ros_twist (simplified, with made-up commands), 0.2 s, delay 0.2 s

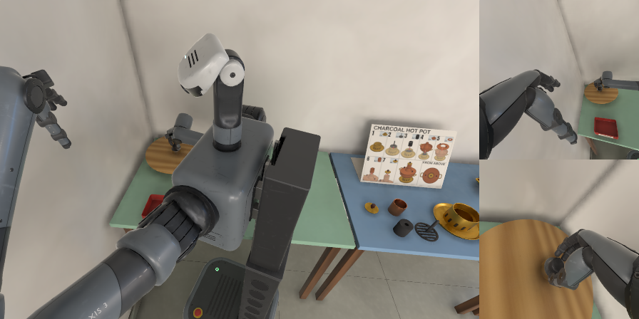R 507 -402 852, -1 1 -100, 86 -51 -1, 39, tips 17 18 124, 26 74 125, 6 74 124, -13 40 66. L 360 150 1381, 0 -33 -94, -77 61 -21, 96, tips 17 13 122, 29 -106 123, 6 -107 125, -18 -107 121. Base. Camera -117 413 1678, 23 -70 -68, -94 -35 5

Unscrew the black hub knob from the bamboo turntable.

right_twist: {linear: {x: -0.001, y: 0.000, z: 0.002}, angular: {x: -0.02, y: -0.04, z: -1.99}}
right_gripper: {position: 0.038}
right_thumb: {thumb_x: 0.000, thumb_y: 0.000, thumb_z: 0.000}
right_index: {index_x: 0.000, index_y: 0.000, index_z: 0.000}
right_middle: {middle_x: 0.000, middle_y: 0.000, middle_z: 0.000}
right_ring: {ring_x: 0.000, ring_y: 0.000, ring_z: 0.000}
left_twist: {linear: {x: 0.000, y: 0.000, z: 0.000}, angular: {x: 0.00, y: 0.00, z: 0.00}}
left_gripper: {position: 0.096}
left_thumb: {thumb_x: 0.000, thumb_y: 0.000, thumb_z: 0.000}
left_index: {index_x: 0.000, index_y: 0.000, index_z: 0.000}
left_middle: {middle_x: 0.000, middle_y: 0.000, middle_z: 0.000}
left_ring: {ring_x: 0.000, ring_y: 0.000, ring_z: 0.000}
cmd_vel: {linear: {x: 0.000, y: 0.000}, angular: {z: 0.00}}
